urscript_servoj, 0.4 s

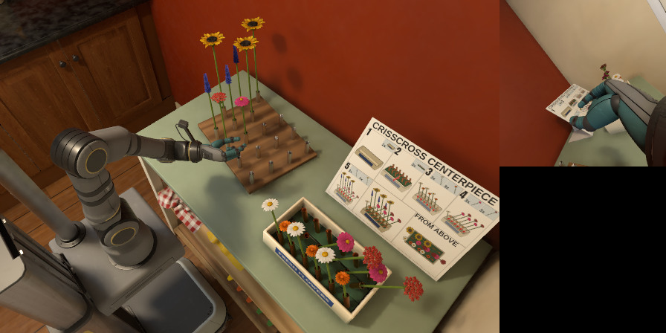R joints 5 -2 24 145 70 -78 49, 452 -56 254, 98 -18 -4, -18 -98 13, 12, tips 13 22 105, 13 56 105, 6 37 62. Torso joints 541. Base. Camera 51 -544 1017, 39 43 -81, 74 -68 -1
servoj([0.0885, -0.0292, 0.4263, 2.5279, 1.2172, -1.3628, 0.8544])
rq_move(219)
set_thumb([0.013, 0.022, 0.105])
set_index([0.013, 0.056, 0.105])
set_middle([0.006, 0.037, 0.062])
set_torso([0.541])
set_base([0.000, 0.000, 0.0000])

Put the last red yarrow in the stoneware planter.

servoj([-0.0800, 0.1960, 0.5622, 2.3697, 1.4003, -1.6380, 0.8311])
rq_move(220)
set_middle([0.005, 0.037, 0.062])
set_base([0.000, 0.000, -0.0001])
